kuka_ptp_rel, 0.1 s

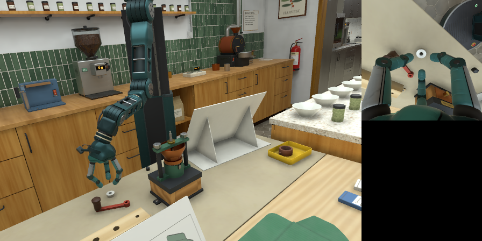R joints 20 10 79 -24 -55 -142, 456 -179 867, 0 0 -100, -63 78 0, 42, tips 0 -30 152, 26 15 153, -25 14 152. Torso joints 834. Base. Camera 1247 50 1334, -95 7 -32, 10 99 -8

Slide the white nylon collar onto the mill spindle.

PTP_REL {A1 -0.01, A2 0.31, A3 -2.32, A4 -0.62, A5 1.83, A6 1.04}
GRIP(41.6)
